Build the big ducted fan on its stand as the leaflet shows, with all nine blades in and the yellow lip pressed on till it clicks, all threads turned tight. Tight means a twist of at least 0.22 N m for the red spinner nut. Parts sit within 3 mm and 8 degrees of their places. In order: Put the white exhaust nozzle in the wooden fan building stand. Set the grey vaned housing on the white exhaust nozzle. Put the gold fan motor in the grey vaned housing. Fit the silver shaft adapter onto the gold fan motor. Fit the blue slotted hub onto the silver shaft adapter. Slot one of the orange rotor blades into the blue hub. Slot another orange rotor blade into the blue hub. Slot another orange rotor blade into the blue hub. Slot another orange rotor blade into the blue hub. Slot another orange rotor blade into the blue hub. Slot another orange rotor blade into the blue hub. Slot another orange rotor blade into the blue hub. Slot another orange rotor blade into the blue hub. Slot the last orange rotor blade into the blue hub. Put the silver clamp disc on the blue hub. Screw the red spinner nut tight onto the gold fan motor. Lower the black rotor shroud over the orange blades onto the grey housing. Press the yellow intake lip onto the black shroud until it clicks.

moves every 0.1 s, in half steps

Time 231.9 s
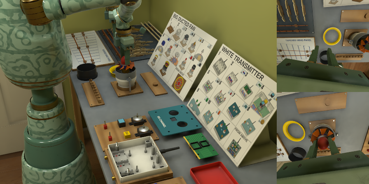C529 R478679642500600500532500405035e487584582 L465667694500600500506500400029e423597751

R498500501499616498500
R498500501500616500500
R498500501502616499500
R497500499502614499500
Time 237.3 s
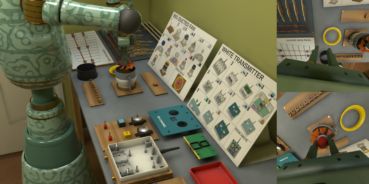C529 R477679642499600500498500600034e487607572 L465667694500600500506500400029e423597751

R497498499500508500490
hold
R498498501500506500500
R500498500500500500500
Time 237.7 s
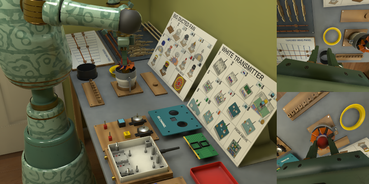C529 R477679642499600500501500600034e487607572 L465667694500600500506500400029e423597751

hold
hold
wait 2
R497498499500504500500
R497498499500510500500
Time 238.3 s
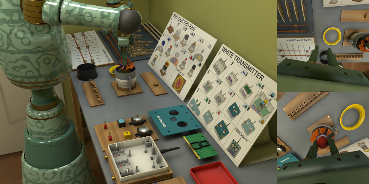C529 R477679642499600500501500600034e487607572 L465667694500600500506500400029e423597751

R497498499500512500500
R499498498500514500500
R500498500500512500500
R500500500500508500500
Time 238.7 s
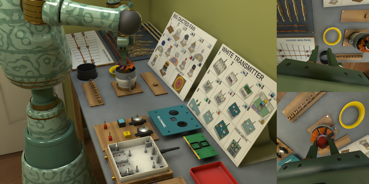C529 R477679642499600500507500600034e486608571 L465667694500600500506500400029e423597751

R497498499500498500500
hold
R500498500500498500500
R500498500
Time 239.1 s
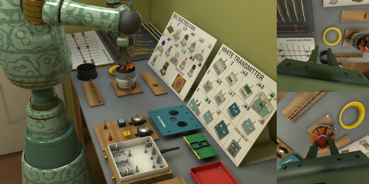C529 R477679642499600500506500600034e486608571 L465667694500600500506500400029e423597751

hold
R497498499500500500514 L500500500500500500540
L500500500500500500540
L497498499500500500540
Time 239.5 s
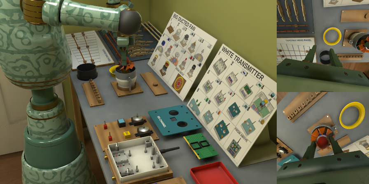C529 R477679642499600500506500600048e486608571 L465667694500600500506500400059e423597751

R500500500 L497498499500500500540
L500498500500500500540
L500500500500500500512
R500492500 L495504498
